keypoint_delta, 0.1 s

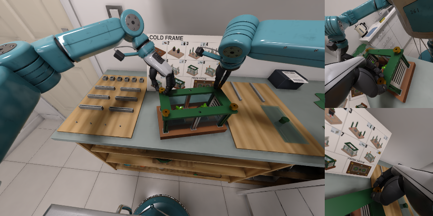R 235 279 378, 0 100 1, 68 0 73, 15, tips 15 31 124, 23 58 125, 6 64 126. L -3 280 347, 0 100 -1, -93 1 37, 18, tips 16 -31 124, 24 -63 126, 6 -63 125. Base. Head 6 49. Camera 1256, 0 75 66, 100 0 0

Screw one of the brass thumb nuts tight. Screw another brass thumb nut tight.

R498501499505500516496500479t500510498i499496499m500491497 L501500498520500506480500499t499490497i498507498m500504498 B500500500 E500499
